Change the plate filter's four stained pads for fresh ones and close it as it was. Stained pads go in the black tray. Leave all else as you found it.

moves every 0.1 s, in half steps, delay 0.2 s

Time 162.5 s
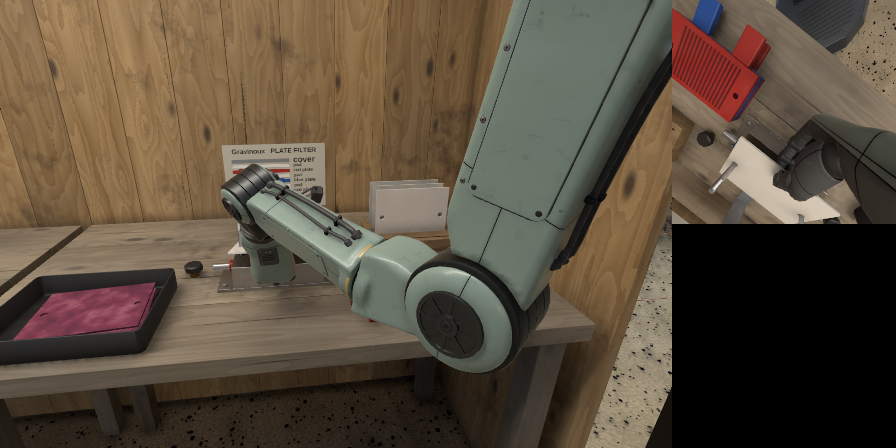C522 R470586424491530595510595471001t519545649i526565649m506565649r484564644e529546318

R500500500498500502500t500498500i500503500m500503500r500503500
R502502492496500506500t500495500i500506500m500507500r500506500
R504506484492500510500i501506500r500507501
R504512486482500508500
R502516492476500502500i501501500r500503501
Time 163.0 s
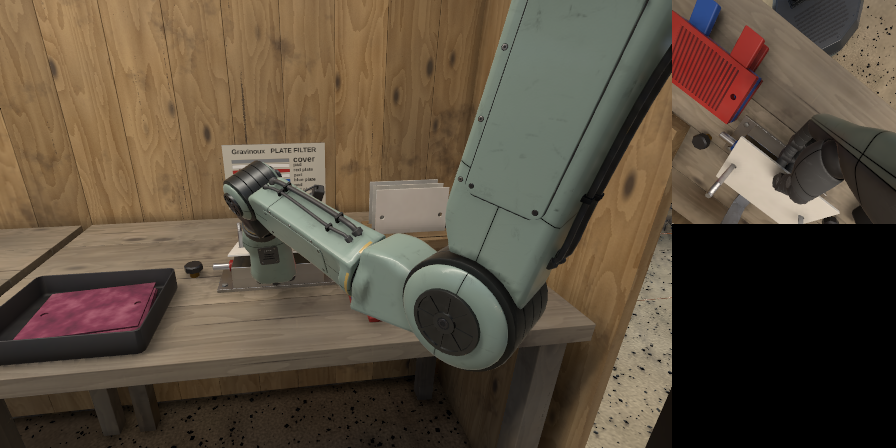C522 R471587422490533594507594468009t519542648i526570650m506570649r484569644e530546317

R498518496476500500500
R500518498480500498500
R500512492486500498500m499500500
R502506486492500498500
R502502488496500500500
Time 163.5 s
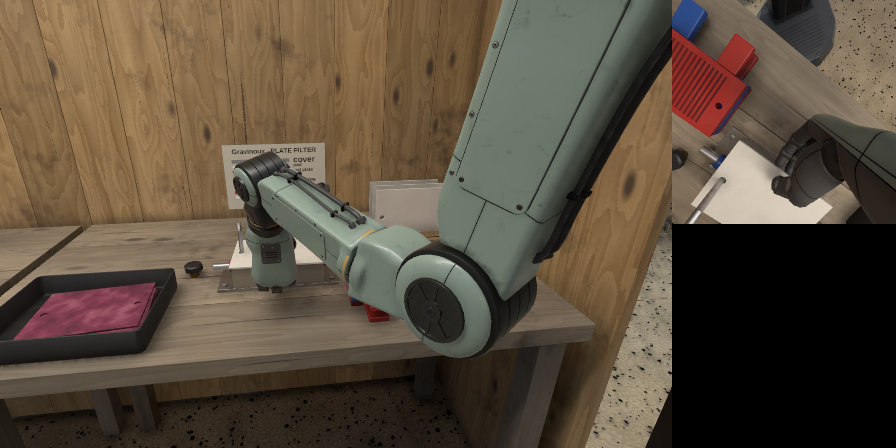C522 R471592420489550586506586450014t519540648i528573650m506573649r484573645e527545322

R500500496
hold
hold
R502492482
R506482462t500497500i500503500m500503500r500503500
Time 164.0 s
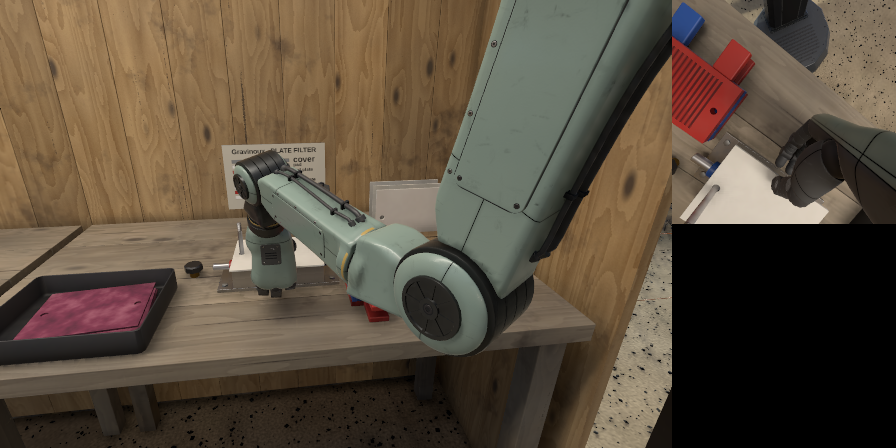C522 R471592418489553584506585448014t519540648i528573650m505573649r484573645e527545321

R512478458500504502500t500494500i500506500m500506500r500507500
R518478466500510504500t500491500i500509500m500509500r500509500
R528480480500524510500t500489500i500511500m500511500r500511500
R534482492500536516500t500488500i500511500m500511500r500511500
R536484500498548520500t500488500i500511500m500511500r500511500
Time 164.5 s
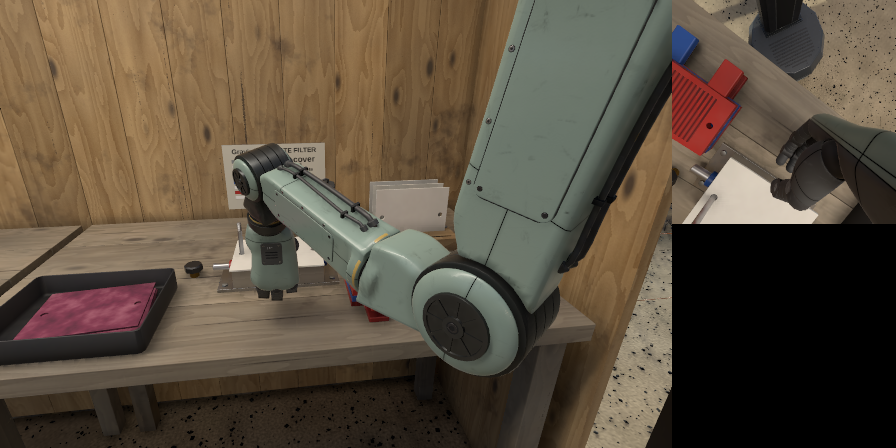C522 R475587409493553585501585447028t519533648i528580649m505580649r484581646e532547315

R534484504498556524500t500489500i500511500m500511500r500511500
R532484508500558526500t500489500i500511500m500511500r500511500
R532488508500558526500t500489500i500511500m500511500r500511500
R532488510500556528500t500488500i500511500m500511500r500511500
R534488514500556528500t501488500i500511500m500511500r500511500
